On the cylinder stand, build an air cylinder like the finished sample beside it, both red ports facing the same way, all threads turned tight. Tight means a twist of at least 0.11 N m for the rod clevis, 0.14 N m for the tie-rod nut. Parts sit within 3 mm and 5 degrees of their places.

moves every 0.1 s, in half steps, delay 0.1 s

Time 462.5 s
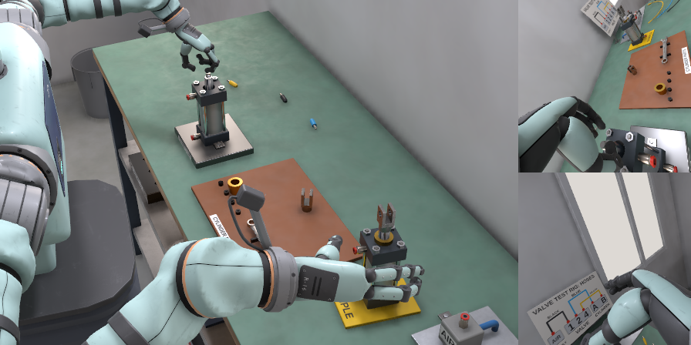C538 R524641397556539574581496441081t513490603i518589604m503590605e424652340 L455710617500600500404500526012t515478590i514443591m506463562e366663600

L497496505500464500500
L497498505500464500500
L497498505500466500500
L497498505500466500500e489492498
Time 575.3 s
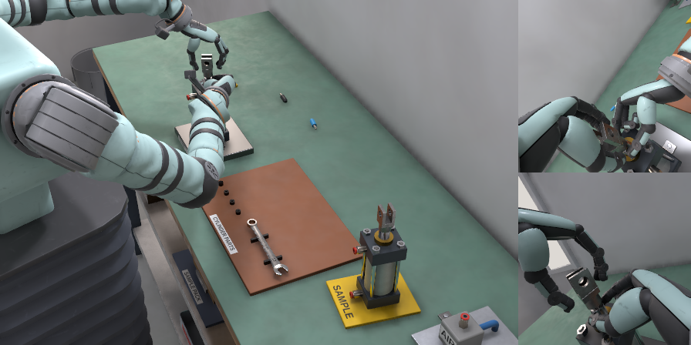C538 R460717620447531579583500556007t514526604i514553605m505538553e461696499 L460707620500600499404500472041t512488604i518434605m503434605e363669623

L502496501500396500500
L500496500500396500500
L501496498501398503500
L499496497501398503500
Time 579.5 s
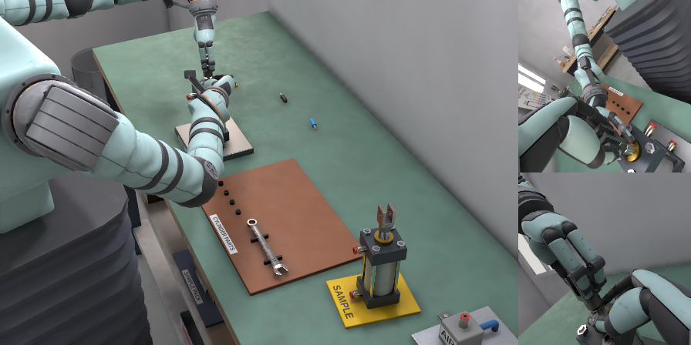C538 R460717620447531579583500556007t514526604i513553605m505538553e460696499 L459707620501600499487501599019t513478604i518447606m504447605e392661615

hold
hold
Lt500489497i500509497m500505498
Lt500496499i500503499m500502499
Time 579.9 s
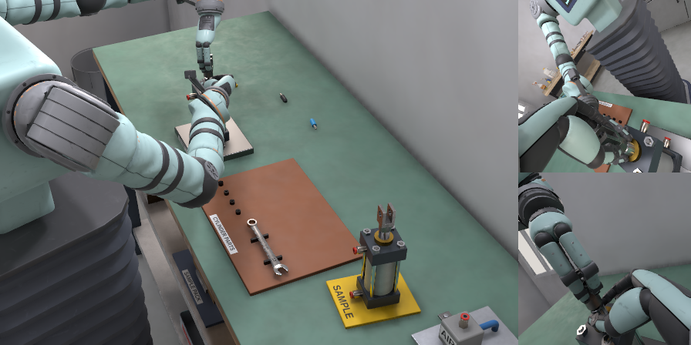C538 R460717620447531579583500556007t514526604i513553605m505538553e460696499 L459707620501600499504501600019t513478604i518447606m504446605e397658612

Lt500501500i500499500m500499500
Rt502517494 Lt500501500i500499500m500499500
Lt500502500i500499500m500498500
L498496496t500503500i500498500m500498500
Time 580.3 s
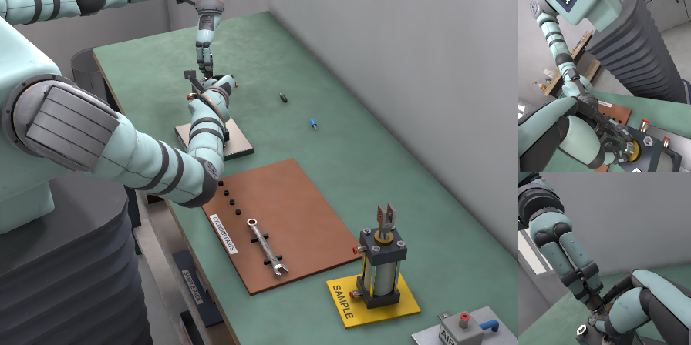C538 R460717620447531579583500556007t514526604i513553605m505538553e460696499 L459707620501600499504501600022t513479604i518445606m504445605e397658612

Lt500506500i500493500m500493500
Lt500508500i499489499m500490500
Lt500505500m500492499
Li500496500m500496500
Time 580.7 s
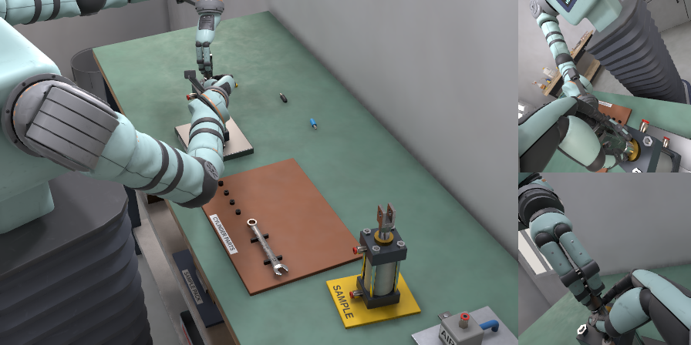C538 R460717620447531579583500556007t514526604i513553605m505538553e460696499 L458707620501600499504501600030t513483604i518440606m504440606e397658612

Lm500499500
hold
L498496496500494500500i500501500
L499496495500456500500
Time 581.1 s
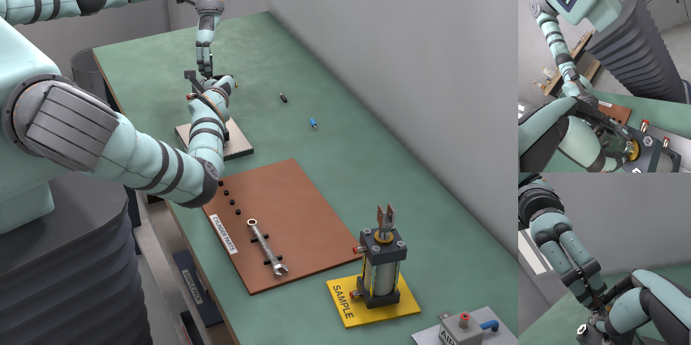C538 R460717620447531579583500556007t514526604i513553605m505538553e460696499 L459707620501600499503501600040t513487604i518434606m504434605e397658612

L500498493500418500500
L499496495498402499500
L498496496498398499500
L500496496498396499500
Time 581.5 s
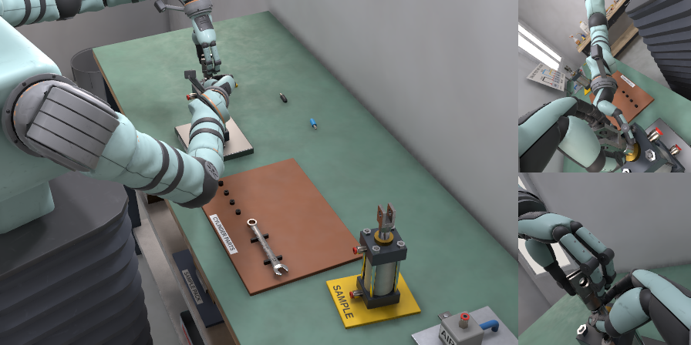C538 R459717620447531579583500556007t514526604i513553605m505538553e460696499 L459707620500600500445500584040t513487604i518434606m504434605e382664619

L503496495498396499500
L505496496499398497500e445504512
L505496496499398497500
L502496497498398499500
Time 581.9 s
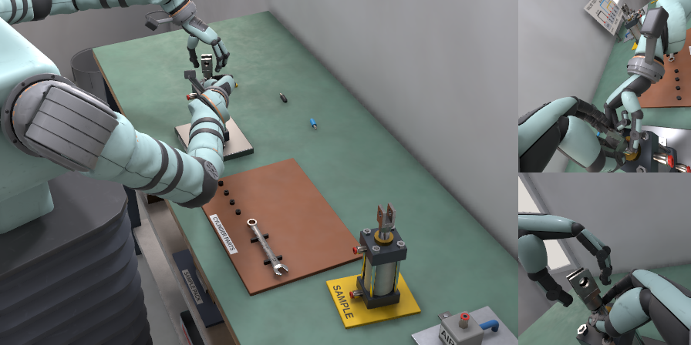C538 R459717620447531579583500556007t513526604i513553605m505538553e461696499 L459707620500600500404500529040t513487604i518434606m504434605e365666624

L501496498498400499500
L503496499500398500500
L503496499500396500500e548524482
L503496499500398500500
